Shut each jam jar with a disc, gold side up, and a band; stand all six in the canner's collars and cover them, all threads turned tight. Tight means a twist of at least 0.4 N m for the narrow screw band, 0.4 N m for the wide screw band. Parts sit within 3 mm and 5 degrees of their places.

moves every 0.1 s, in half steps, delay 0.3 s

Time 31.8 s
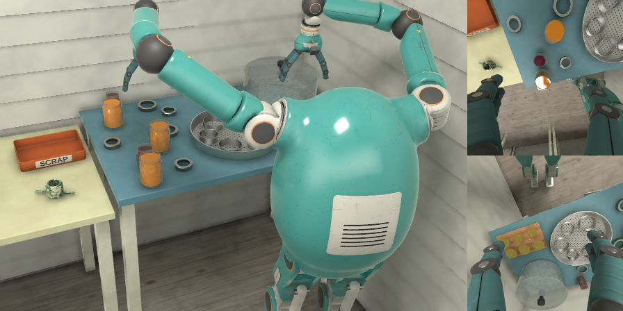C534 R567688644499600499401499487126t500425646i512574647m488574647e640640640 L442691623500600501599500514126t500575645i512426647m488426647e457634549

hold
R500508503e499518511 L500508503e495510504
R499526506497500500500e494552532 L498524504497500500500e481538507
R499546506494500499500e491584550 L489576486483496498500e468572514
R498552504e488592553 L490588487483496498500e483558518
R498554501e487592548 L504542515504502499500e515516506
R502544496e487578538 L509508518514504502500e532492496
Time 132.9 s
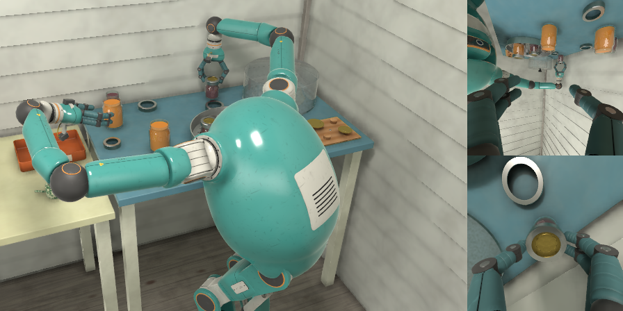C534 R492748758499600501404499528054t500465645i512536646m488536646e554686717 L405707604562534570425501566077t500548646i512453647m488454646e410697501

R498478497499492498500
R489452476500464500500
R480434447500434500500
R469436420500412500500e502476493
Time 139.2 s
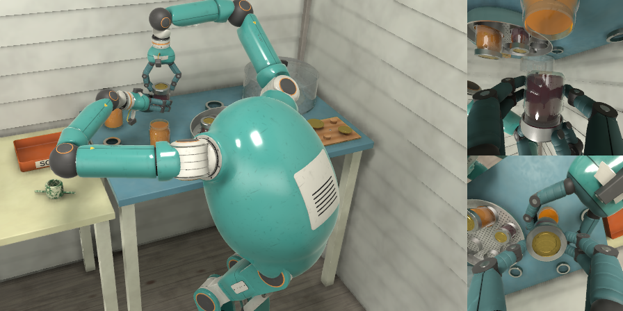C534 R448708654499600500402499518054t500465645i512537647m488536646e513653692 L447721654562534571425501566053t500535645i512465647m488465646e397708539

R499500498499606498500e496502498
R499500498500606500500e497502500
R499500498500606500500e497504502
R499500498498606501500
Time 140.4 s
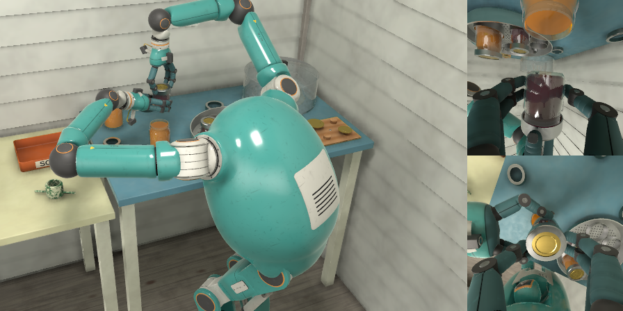C534 R448708654500600500553500585054t500465645i512537647m488536646e513651690 L446721654562535571425500566053t500535645i512465647m488465646e397708539

Rt500499500i500501500m500501500
Rt500498500i500502500m500502500
Rt500498500i500503500m500503500
Rt500497500i500504500m500504500
Rt500492500i500507500m500507500
Rt500492500i500505500
Rt500495501
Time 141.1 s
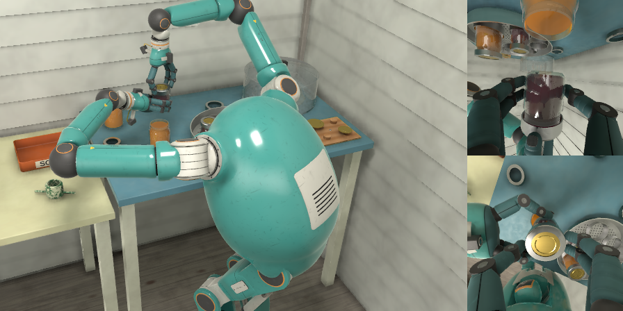C534 R448708654500600500553500585061t500461645i512539647m488539646e513651690 L446721654562535571425500566053t500535645i512465647m488465646e397708539

Rt500499501m500501500
hold
hold
R501502502500482500500
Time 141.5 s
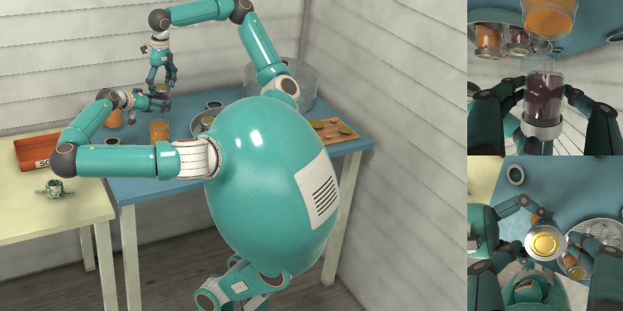C534 R448708654500600500553500585074t500454646i512544647m488544647e513651690 L446721654562534571425500566053t500535645i512465647m488465646e397708539

R501502502500460500500
R501502502499436498500
R500500500499416498500
R500500500500406500500e493518511
R502500499500400500500
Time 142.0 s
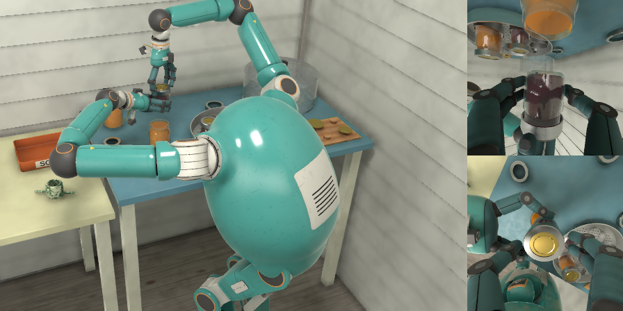C534 R448709654500600500534500594073t500454646i512544647m488544647e512653692 L446721654562534571425500566053t500535645i512465647m488465646e397708539

R503500500502396499500
R501500502500396500500e490520510
R500500500500400500500
R500500500500410500500
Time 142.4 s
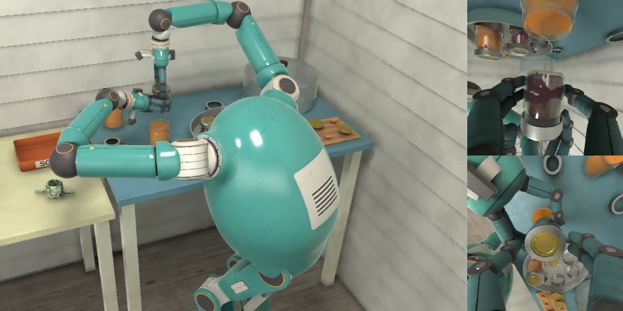C534 R448708654500600500463500593073t500454646i512544647m488544647e510658695 L446721654562534571425500566053t500535645i512465647m488465646e397708539

R501502502502428499500
R501500502502448499500
R500500500500472500500
Re500496497
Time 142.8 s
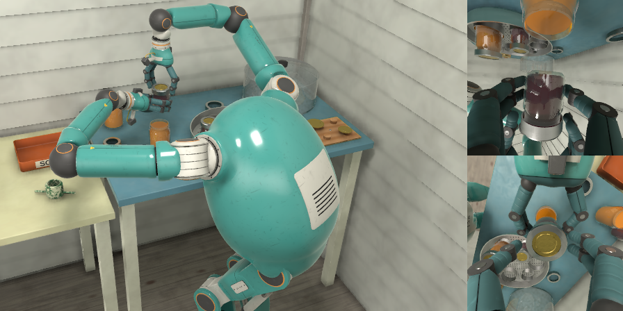C534 R448709654500600500411500546073t500454646i512544647m488544647e509662697 L446721654562534571425500566053t500535645i512465647m488465646e397708539

hold
hold
Rt500504500i500496500m500496500
Rt500512500i500488500m500488500
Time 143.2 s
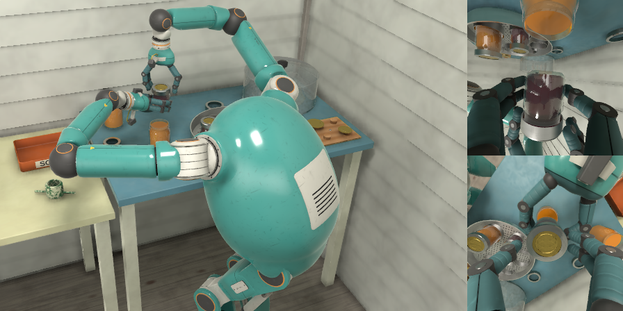C534 R449709654500600500404500529073t500454646i512544647m488544647e509663697 L446722654562534571425500566053t500535645i512465647m488465646e397708539

Ri500488500m500488500
Rt500512500i500488500m500488500
Rt500507498i500494499m500495499
Rt500521494i500484497m500485497
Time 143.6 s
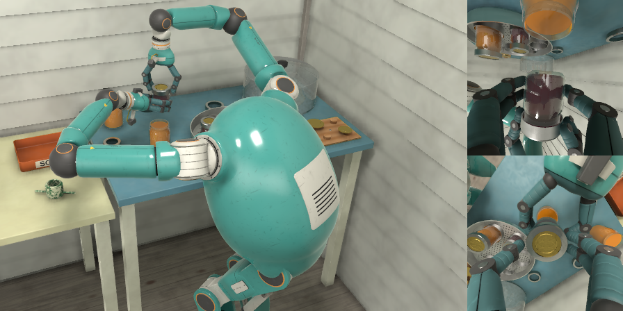C534 R448709654500600500404500529058t500462646i512538647m488537647e509663697 L446721654562534571425500566053t500535645i512465647m488465646e397708539

Rt500533488i500474493m500475493
Rt500533488i500472492m500474493
Rt500535487i500468491m500470492
hold
hold
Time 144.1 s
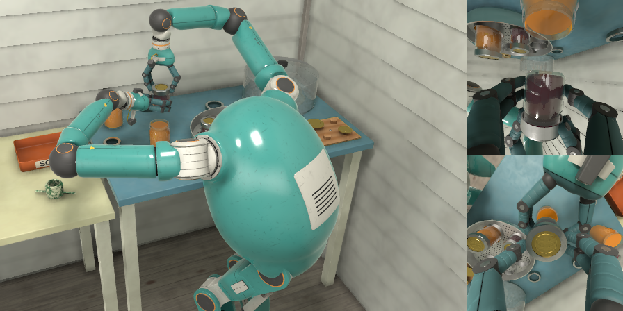C534 R448709654500600500404499529054t500465645i512537647m488536646e509663697 L446721654562534571425500566053t500535645i512465647m488465646e397708539

R502498499499518498500
R502498499499536498500
R500500500500538500500
R500500500500534500500
R500498500500532500500
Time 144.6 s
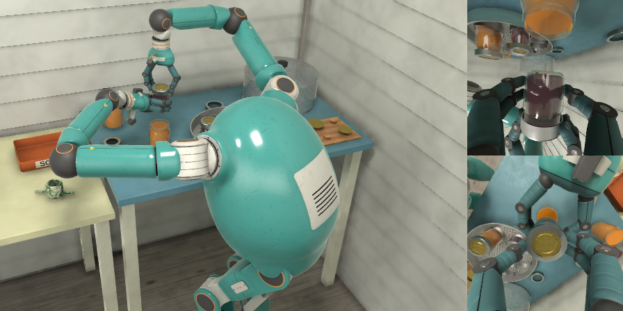C534 R448709654500600500409500542054t500465645i512537647m488535646e509662696 L446721654562534571425500566053t500535645i512464647m488465646e397708539

R500498500500532500500
R502500499499532498500
R500500500499532498500e505488494
R500498500500532500500
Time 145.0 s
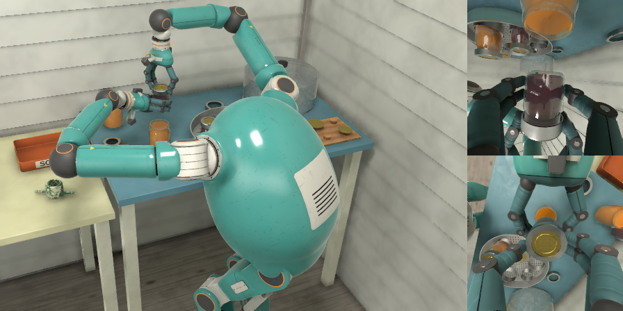C534 R448709654500600500422499563054t500465645i512537647m488535646e509661696 L446721654562534571425500566053t500535645i512465647m488465646e397708539

R500498500500532500500
R500498500500524500500
R500500500500494500500 L500500500500500500500
hold
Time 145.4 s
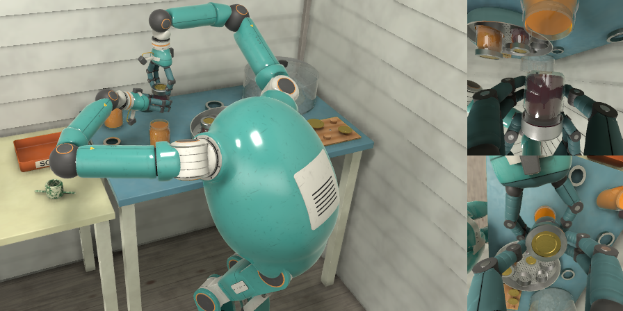C534 R449709654500600500439500579054t500465645i512537647m488535646e510659695 L446721654562534570425500566053t500535645i512465646m488465646e397709540

hold
hold
hold
R500500500500512500500
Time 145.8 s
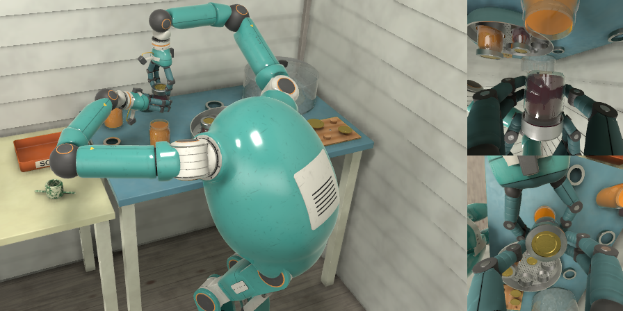C534 R448709654500600500437499578054t500465645i512537647m488535646e510659695 L446721654563534570425501567053t500535645i512465646m488465646e397709540

R500500500500524500500
R500500500500518500500
hold
hold
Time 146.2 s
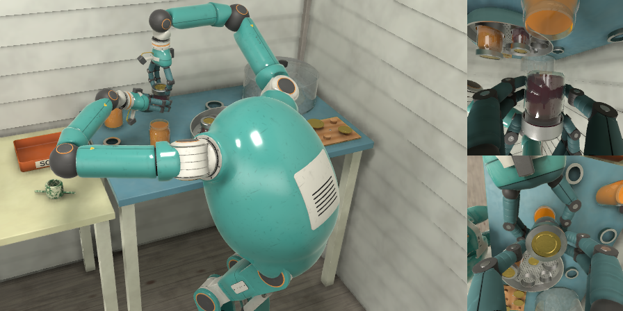C534 R448709654500600501444499583054t500465645i512537647m488535646e510659695 L447721654563535570426500567053t500535645i512465646m488465646e397709540

Lt500472492i500522495m500522495
L499498498t500490498i500508499m500508499
L498498497t500501500i500499500m500499500
L495498496t500502500i500498500m500498500
L487496487t500502500i500497500m500497500
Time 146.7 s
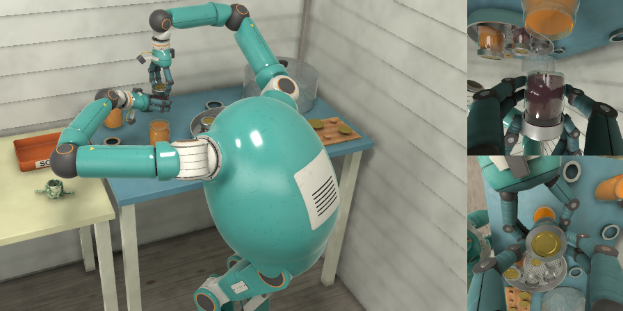C534 R448709654500600501445499584054t500465645i512537647m488535646e510659695 L447721654563534569426500567053t500536645i512465646m488465646e397709540

L478492472t500503500i500496500m500496500
L465486454t500509500i500490500m500490500
R501498502 L452484441i500492500m500491500
R502500516 L441480427i500494500m500494500
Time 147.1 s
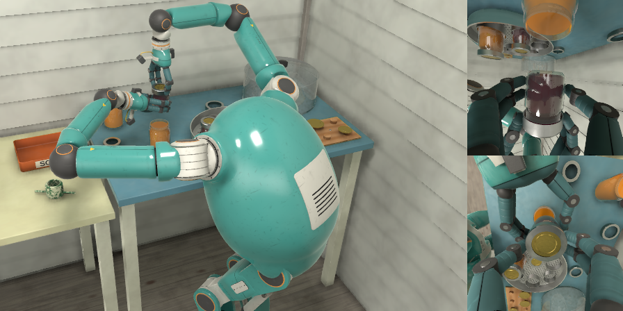C534 R448709654500600501446499584054t500465645i512537647m488535646e510659695 L445721652563534570425500567059t500539646i512463646m488462646e397709536

R504504535500498500500 L431476414
R508508557500496500500 L427474409
R512510577500494500500e537516532 L425474409
R513514599500494500500e545520536 L426474411
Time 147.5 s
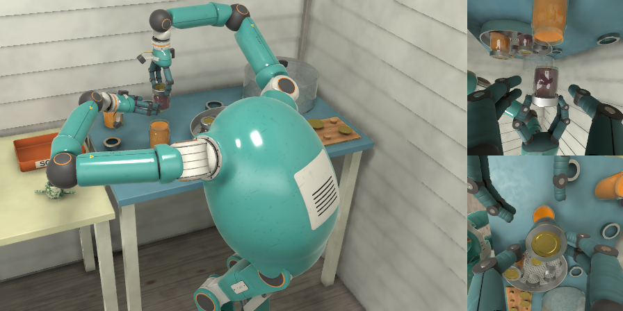C534 R449709656500600501446499584054t500465645i512537647m488535646e512660697 L433717638562534570425500566076t500547646i512454646m488454646e401707520

R515514607500494500500e545524536 L430474413
R514514600499494498500e538524529 L438478424
R511512583500494500500e529518521 L448482439
R508508559 L461490457
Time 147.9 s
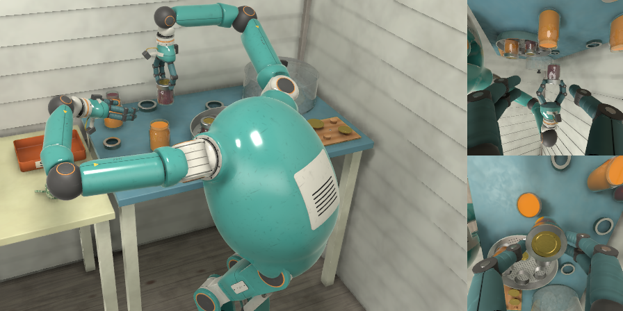C534 R452712675500600500443500582054t500465645i512537647m488535646e521665704 L416711617562535571425500566077t500547646i512454646m488453646e407701506

R505504539502498499500 L475492471
R502502519 L489498486
hold
R500498500
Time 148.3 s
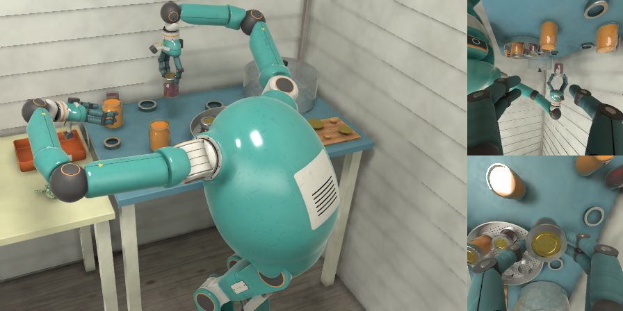C534 R454715691500600500440500580054t500465645i512537647m488535646e526668708 L406707605562534570425500566077t500547646i512454646m488453646e410698501

L500500500
hold
B500500499
B499501496
B499502493
B498503491
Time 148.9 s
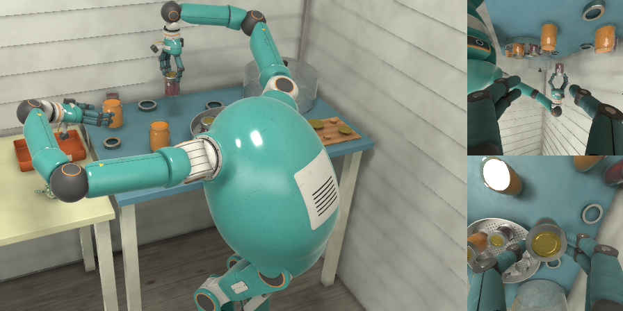C534 R454715693501600500440500580054t500465645i512537647m488535646e526668708 L405707604562535570425500566077t500547646i512454646m488453646e410698501

B498504490
B498505488
B497505486
B497505484
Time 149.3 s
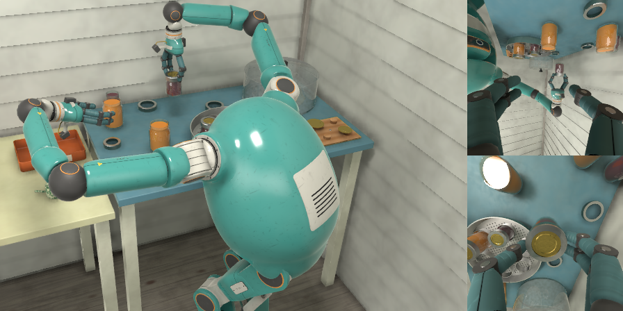C534 R457715693500600500441500581054t500465645i512537647m488535646e529668707 L406707606564535569427500568077t500547646i512454646m488453646e408698503

B497505484
B497505483
L500500500 B497505484
B497505484
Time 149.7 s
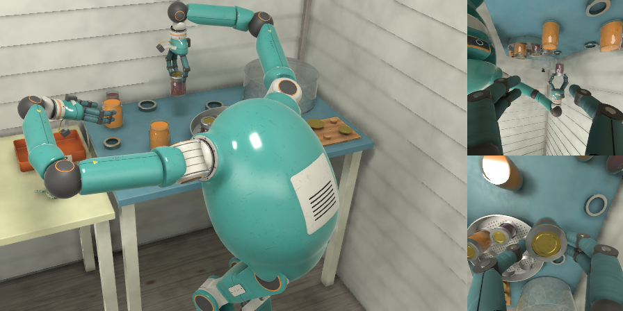C534 R462715694500600500445500584054t500465645i512537647m488535646e535668704 L407707609567535566430500571077t500547646i512454646m488453646e404698506

B497505485
B497505486
B498504488
B498503490
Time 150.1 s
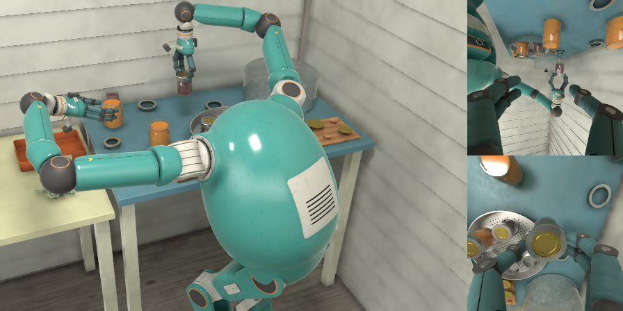C534 R467715695500600500449500586054t500465645i512537647m488535646e541668701 L408707612570535562433500575077t500547646i512454646m488453646e400698510

B499502493
B499502495
hold
B500501499
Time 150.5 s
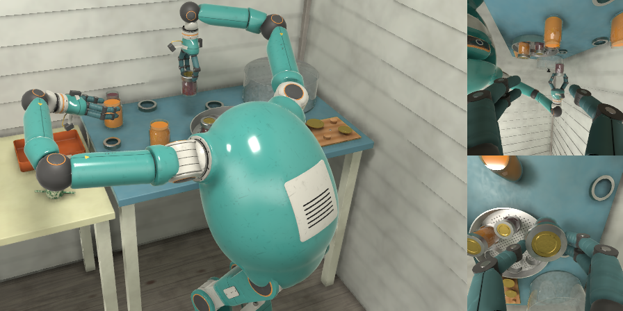C534 R471715695501600500452500588054t500465645i512537647m488535646e545668699 L409707615572535560436500577077t500547646i512454646m488453646e398698513

B500501498
B499501495
B498502492
B498503489
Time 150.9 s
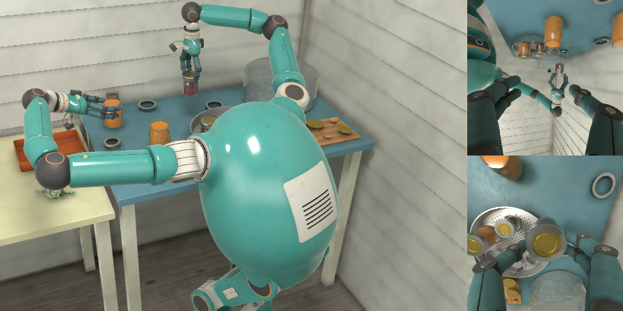C534 R472715695500600500453500588054t500465645i512537647m488535646e545668698 L409707615573535559437500577077t500547646i512454646m488453646e397698513

B498504488
B497505486
B497505485
B497506484
